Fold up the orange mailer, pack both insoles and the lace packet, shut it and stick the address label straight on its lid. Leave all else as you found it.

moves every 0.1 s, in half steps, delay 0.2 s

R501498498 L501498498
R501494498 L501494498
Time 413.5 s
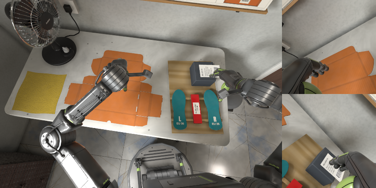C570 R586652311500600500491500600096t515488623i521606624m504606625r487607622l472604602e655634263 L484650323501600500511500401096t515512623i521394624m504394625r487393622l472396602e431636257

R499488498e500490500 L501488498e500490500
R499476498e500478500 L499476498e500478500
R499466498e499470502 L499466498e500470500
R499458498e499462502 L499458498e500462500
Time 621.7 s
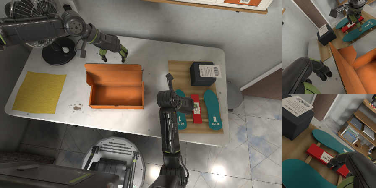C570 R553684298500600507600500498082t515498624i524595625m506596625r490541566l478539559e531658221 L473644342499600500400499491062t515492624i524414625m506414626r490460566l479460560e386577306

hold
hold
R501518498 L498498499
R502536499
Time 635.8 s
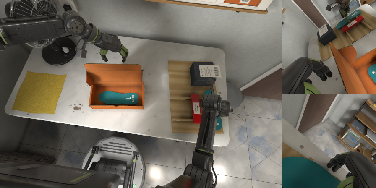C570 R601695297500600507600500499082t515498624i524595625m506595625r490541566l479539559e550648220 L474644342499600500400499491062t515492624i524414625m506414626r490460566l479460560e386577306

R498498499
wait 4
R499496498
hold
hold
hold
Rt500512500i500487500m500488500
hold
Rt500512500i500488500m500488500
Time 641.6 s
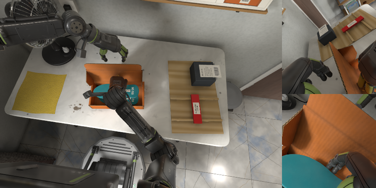C570 R472674315493600500501500600070t515504624i524589625m506589625r489543556l478542551e525655239 L473644342499600500400499491062t515492624i524414625m506414626r490460566l479460560e386577306

hold
R501500498
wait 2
R501498498
hold
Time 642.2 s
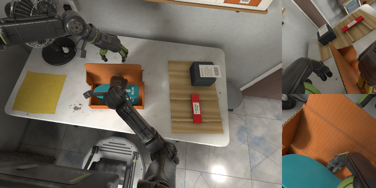C570 R473674315493600500501500600070t515504624i524589625m506589625r489543556l478542551e525655239 L473644342499600500400499491062t515492624i524414625m506414626r490460566l479460560e386577306

R501510498
R501532498
R499546498500502500500
R498550499e504504485
R498552499
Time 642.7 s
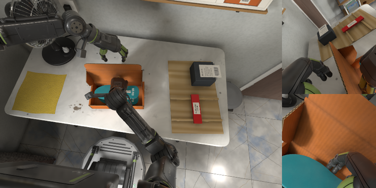C570 R473680315493600500502500600070t515504624i524589625m506589625r489543556l478542551e525656237 L473644342499600500400499491062t515492624i524414625m506414626r490460566l479460560e386577306

R500550500502502501500
R500540500
R499524498
R501512498
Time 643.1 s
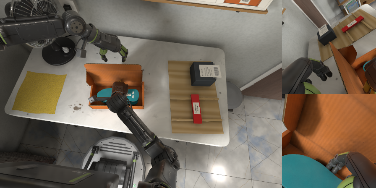C570 R473691315493600500503500600070t515504624i524589625m506589625r489543556l478542551e525657233 L473644342499600500400499491062t515492624i524414625m506414626r490460566l479460560e386577306

R500510500i499494501m500495500
R501512498
R499510498
R499506498
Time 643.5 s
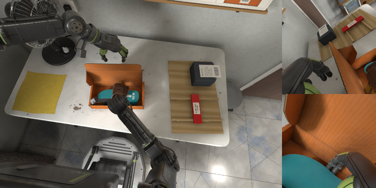C570 R473695315493600501503500600071t515504624i524589625m506589625r489543556l478542551e525657232 L473644342499600500400499491062t515492624i524414625m506414626r490460566l479460560e386577306

R501502498
R501500498
hold
hold
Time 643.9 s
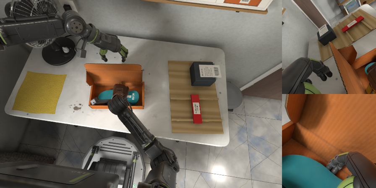C570 R473696315493600501503500600071t515504624i524589626m506589625r489543556l478542551e525658232 L473644342499600500400499491062t515492624i524414625m506414626r490460566l479460560e386577306

Rt500506500i500497500m500497500
Rt501500500i500499500m500499500
Rt500498500i500502500m500502500
Rt500496500i500504500m500505500
Rt500495500i500507500m500507500r500499502l500499501
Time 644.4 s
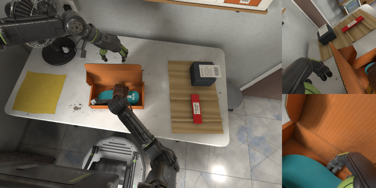C570 R473696315493600501503500600073t515502624i524590626m506590625r489543556l478542551e525658232 L473644342499600500400499491062t515492624i524414625m506414626r490460566l479460560e386577306

Ri500505500m500505500r501497503l501497503
Rt500498500i500502500r500498506l501498505
Rr500499504
R501486498r500500503
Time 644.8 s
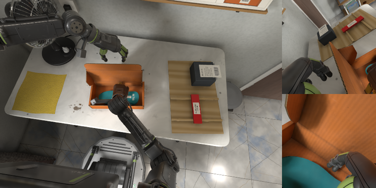C570 R473696315493600501503500600084t515497624i524596626m506596625r490540559l478539553e525658232 L473644342499600500400499491062t515492624i524414625m506414626r490460566l479460560e386577306

R501468498r500501504l500501503
R501444498
R501422496500502500500
R512424487500508500500r500500502l500500501
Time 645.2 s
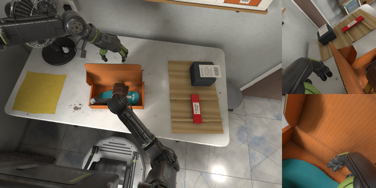C570 R473689315493600501503500600084t515497624i524596626m506596625r490541564l478540557e525657233 L473644342499600500400499491062t515492624i524414625m506414626r490460566l479460560e386577306

R529450470498520499500e510500494
R544474458498530499500r500499501
R555488457500534500500l501499501
R561494458501536498500
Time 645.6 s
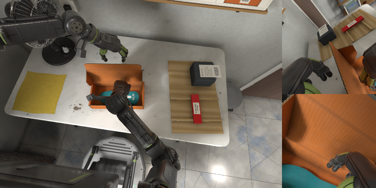C570 R478678310493600501517500599084t515497624i524596626m506596625r490541566l478540558e527657232 L473644342499600500400499491062t515492624i524414625m506414626r490460566l479460560e386577306

R566498462501538498500
R566498468500538500500
R572500472500538500500
R575502476498536499500e520496470
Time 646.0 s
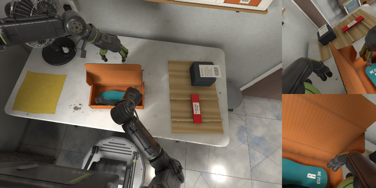C570 R493677302494600504544499590084t515497624i524596626m506596625r490540566l479539559e529658222 L473644342499600500400499491062t515492624i524414625m506414626r490460566l479460560e386577306

R577502481498536499500e521494477
R583504485501538498500e518494478
R586506488501538498500 L499498498
R589506493500536500500
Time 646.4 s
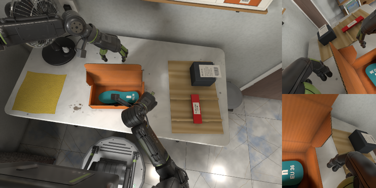C570 R510678298495600506568499574084t515497624i524596626m506596625r490540566l479539559e534657215 L473644342499600500400499491062t515492624i524414625m506414626r490460566l479460560e386577306

R590506497500536500500
R593506500500538500500
R596506503498538499500e515494506
R600508504498538499500e518492511
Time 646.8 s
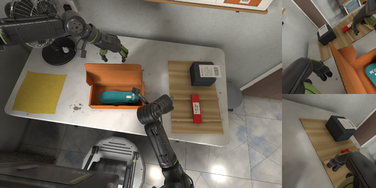C570 R531680297496600507586500552084t515497624i524596626m506596625r490540566l479539559e536656212 L473644342499600500400499491062t515492624i524414625m506414626r490460566l479460560e386577306

R600506504501538498500e515492514
R600506504501536498500e514492518
R603504503500536500500e515492523
R604502497500536500500e517490523
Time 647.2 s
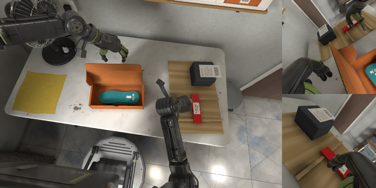C570 R554682299498600507597500525084t515497624i524596626m506596625r490540566l479539559e540654215 L473644342499600500400499491062t515492624i524414625m506414626r490460566l479460560e386577306

R604500490500538500500e519488524
R577498490500528500500
R535498493501512498500
R507496498501504498500
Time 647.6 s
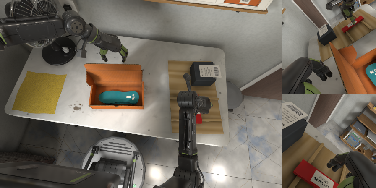C570 R575683298499600507600501500084t515497624i524596626m506596625r490540566l479539559e543652219 L474644342499600500400499491062t515492624i524414625m506414626r490460566l479460560e386577306

hold
hold
hold
hold
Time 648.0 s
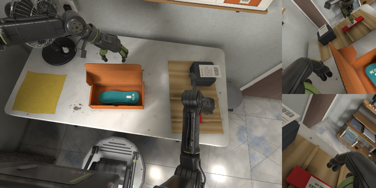C570 R576682298500600507600500498084t515497624i524596626m506596625r490540566l479539559e544652220 L473644342499600500400499491062t515492624i524414625m506414626r490460566l479460560e386577306

R496498499
R494498498
hold
hold
hold
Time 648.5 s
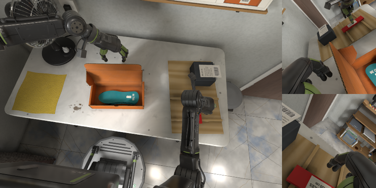C570 R576682298500600507600500498084t515497624i524596626m506596625r490540566l479539559e543652220 L473644342499600500400499491062t515492624i524414625m506414626r490460566l479460560e386577306

R502534499t500513500i500489500m500488500
R507568498
R503558497t500512500i500490500m500488500
R501532498t500506500i500499500m500497500
R497514497t501525497i499489499m500488498r500500498l500500499
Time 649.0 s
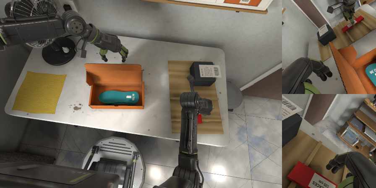C570 R577692297500600507600500498063t515508624i524586626m506586626r490540566l479539559e541654218 L473644342499600500400499491062t515492624i524414625m506414626r490460566l479460560e386577306

Rt500507500i500497500m500496499r500500499l501500500
R498496499t501522496i499487499m500488498r500500498l500500498
Rt499487501i500503500m500504501r500500501l500500501
Rt499485501m500505501
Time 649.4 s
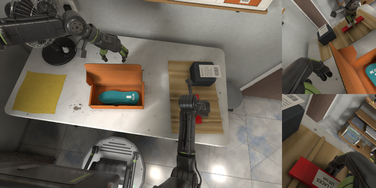C570 R577695297500600507600500498041t516523624i523579625m506578625r490540565l479539559e540654218 L473644342499600500400499491062t515492624i524414625m506414626r490460566l479460560e386577306

Rt500498501i500499500m500500501
Rt500510499i500494500m500495499r500500499l500500499
Rt501519497i500491499m500491498r500500497l501500497
Rt500506500i500493500m500492500r500500501l501500500
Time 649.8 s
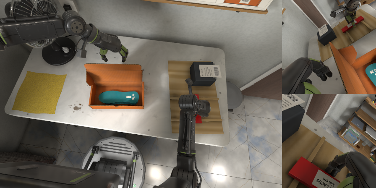C570 R577695297500600507600500498050t515515625i523579625m506580626r490540566l479539559e540654218 L473644342499600500400499491062t515492624i524414625m506414626r490460566l479460560e386577306

Rt500499500i500499500m500500501r500500501
Rt500503500i500497500m500499500r500500501l500500501
Rt501511498i500497499m500498499r500500497l500500498
Rt501512497i500496499m500496498
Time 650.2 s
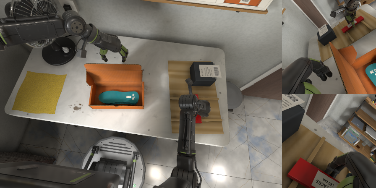C570 R577695297500600507600500498040t515520624i523575626m506575626r490540566l479539559e541654218 L473644342499600500400499491062t515492624i524414625m506414626r490460566l479460560e386577306

Rt501512498i500494499m500495499r500500497l501500497
Ri499493499m500494499r500500497
Rl501501498
Rr500500497l500500498
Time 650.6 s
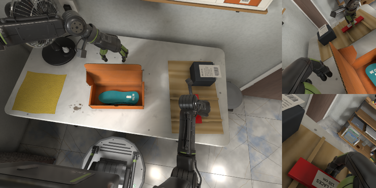C570 R577695297500600507600500498037t515523624i524575625m506575625r490540562l479539556e541654218 L473644342499600500400499491062t515492624i524414625m506414626r490460566l479460560e386577306

hold
Rr500501497l500500498
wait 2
R495466497r500501498l500501499
R489440495500496500500e517490498
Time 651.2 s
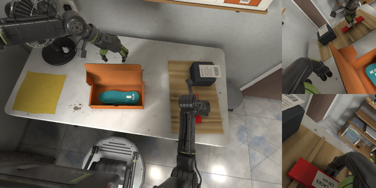C570 R577695297500600507600500498037t515522624i523574625m506575625r490541558l479540553e541654218 L473644342499600500400499491062t515492624i524414625m506414626r490460566l479460560e386577306

R475442491502484499500
R456460486502472499500r499501499l500501499
R440472484504466501500
R431476486504462501500
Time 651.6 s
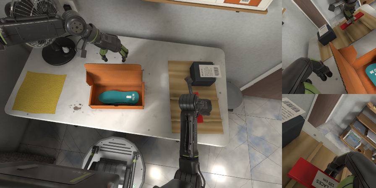C570 R572684296500600508600500509037t515522624i523574625m506575625r490542557l478541552e543653214 L474644342499600500400499491062t515492624i524414625m506414626r490460566l479460560e386577306

R425478488504462501500
R420480491502464501500
R414480496502462499500e503498480
R411480499502462499500e503498488
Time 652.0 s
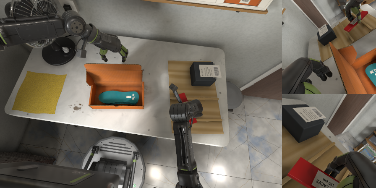C570 R555680293496599510593500537037t515522624i523574625m506575625r490542556l478541551e543652205 L473644342499600500400499491062t515492624i524414625m506414626r490460566l479460560e386577306

R407482500502462501500e499500498
R404482503502462501500e494504507
R405484508502464501500e492506516
R404484512502464501500
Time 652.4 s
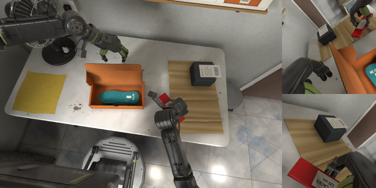C570 R535676294494599510578498562037t515522624i523574625m506575625r490542556l478541551e543653204 L473644342499600500400499491062t515492624i524414625m506414626r490460566l479460560e386577306

R403486515500462500500
R402488519500462500500
R403490524500462500500
R406492527500462500500
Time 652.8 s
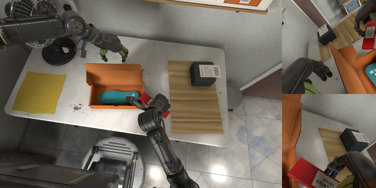C570 R514674297492599508557498582037t515522624i523574625m506575625r490542556l478541551e539655211 L473644342499600500400499491062t515492624i524414625m506414626r490460566l479460560e386577306

R407494529500462500500
R409496532499462498500e473504561
R410498536499464498500e472500565
R411502540499464498500
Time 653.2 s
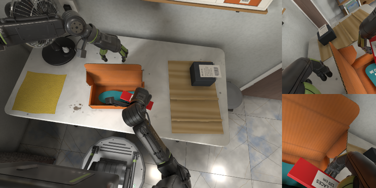C570 R493673304491600504531499595037t515522624i523574625m506575625r490542556l478541551e533657223 L473644342499600500400499491062t515492624i524414625m506414626r490460566l479460560e386577306

R412506543499462498500
R421508541499464498500
R452504524500478500500
R484498506
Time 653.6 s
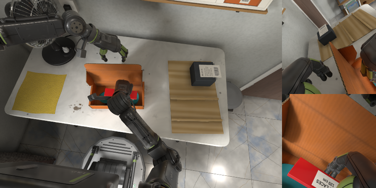C570 R474675313493600500504500600037t515522624i523574625m506575625r490542556l478541551e525656237 L473644342499600500400499491062t515492624i524414625m506414626r490460566l479460560e386577306

hold
hold
Rt502511497i500495499r500501500
hold
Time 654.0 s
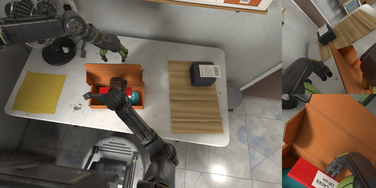C570 R472675314493600500501500600037t515522624i523574625m506575625r490542556l478541551e524656238 L473644342499600500400499491062t515492624i524414625m506414626r490460566l479460560e386577306

R502500501
hold
R502498499
hold
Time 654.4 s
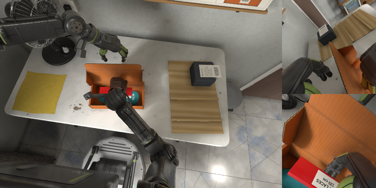C570 R472675314493600500501500600037t516523624i524575625m506575625r490543556l478541551e525656238 L473644342499600500400499491062t515492624i524414625m506414626r490460566l479460560e386577306

hold
hold
R499522496
R498546493500502500500
R498556491
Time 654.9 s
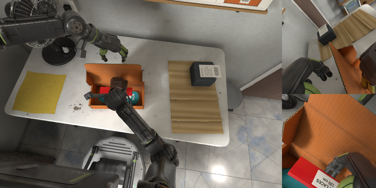C570 R473675314493600500501500600037t516523624i524575625m506575625r490543556l478541551e525656237 L473644342499600500400499491062t515492624i524414625m506414626r490460566l479460560e386577306

R500552492500502500500
R500544492
R499534496
R499524498t500511498i499494499m500495498
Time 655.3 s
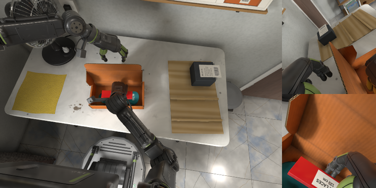C570 R473688313493600500502500600037t516523624i524575625m506575625r490543556l478541551e524658231 L473644342499600500400499491062t515492624i524414625m506414626r490460566l479460560e386577306

R499518498
R501514498
R501512498
R501506498e505498503
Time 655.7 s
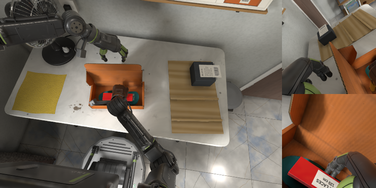C570 R472693312493600500502500600037t516523624i523575625m506575625r490543556l478541551e524658230 L473644342499600500400499491062t515492624i524414625m506414626r490460566l479460560e386577306

hold
hold
hold
hold
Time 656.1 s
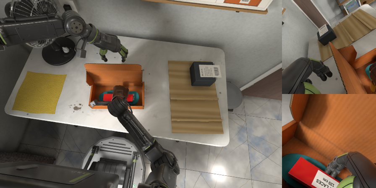C570 R473695313493600500502500600037t516523624i523575625m506575625r490543556l478541551e525658230 L473644342499600500400499491062t515492624i524414625m506414626r490460566l479460560e386577306

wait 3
R499496498t500505499i500497500m500497499
R499492496t500499500i500499500m500499500
R499478496t500498500i500502500m500502500
R501460496t500496500i500504500m500504500
R501432498t500494500i500506500m500506500r500499502l500499501
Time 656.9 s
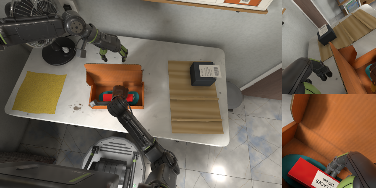C570 R472693312493600500502500600040t516520624i524575625m507575625r490543556l478541551e525658230 L473644342499600500400499491062t515492624i524414625m506414626r490460566l479460560e386577306

R498418491502500499500t500493500r500498504l500499504
R492444459511498497500t500495500i500502500m500502500r500499503l500499503 L497498495
R489480425520498493500r500499506l501499506 L496498493
R490506404527500493500l501499504e525508407 L494496492
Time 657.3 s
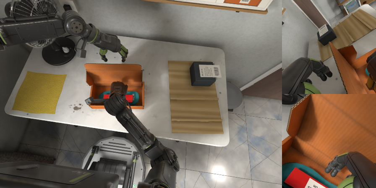C570 R472679309494600504502496600052t515514624i524581625m507581625r490541559l478540554e525658231 L473644342499600500400499491062t515492624i524414625m506414626r490460566l479460560e386577306

R491518402527500493500r500499505l501499504e529502398 L494496492
R494526415524500494500r500500502e523496405 L493498494
R497532433520502495500r500500502l500500502e515492419 L493500496
R498544454515504498500e510492439 L495500497
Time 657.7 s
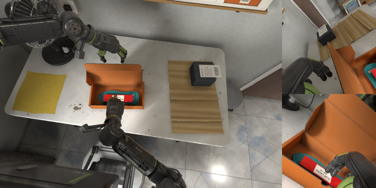C570 R470682290499597524501476597052t515513624i524581625m507581625r490540565l479539559e531658209 L472644341499600500400499491062t515492624i524414625m506414626r490460566l479460560e384577306

R496554468513504499500e504492455 L497498495
R498546485509502498500 L499498496500502500500
R498532501504500499500 L499498498
R498516514 L499498498
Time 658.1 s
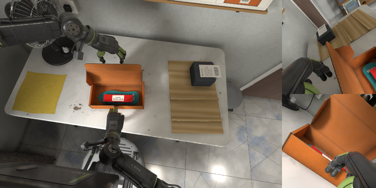C570 R470692283501594533502467594052t515513624i524581625m507581625r490541566l478539560e532657199 L471644340499600500400499491062t515492624i524414625m506414626r490460566l479460560e384577305

R501502519
R501498513
hold
hold
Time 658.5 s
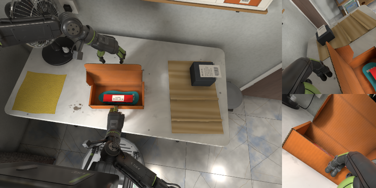C570 R470694286501594534502466594052t515513624i524581625m507580625r490541566l478539560e531657201 L471644340499600500400499491062t515492624i524414625m506414626r490460566l479460560e384577305

Rm500500501
hold
hold
R501500498
L501498496
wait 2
